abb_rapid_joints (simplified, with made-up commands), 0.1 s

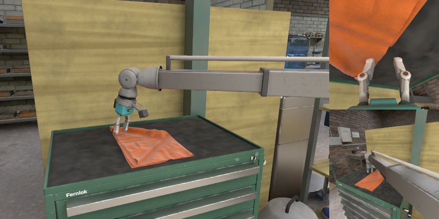R joints -44 284 297 -2 -76 25, 854 763 1011, 20 14 -97, -34 94 7, 33. Torso joints 700. Camera 56 1113 1306, 80 -55 -25, -56 -83 0
MoveAbsJ [-43.9,283.6,297.1,-2.2,-76.0,24.5], v10, fine, tool0;
g_MoveTo 32.7;
Set_torso [700.3];

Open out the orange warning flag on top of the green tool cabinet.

MoveAbsJ [-45.7,278.4,291.7,-2.0,-80.7,45.1], v300, fine, tool0;
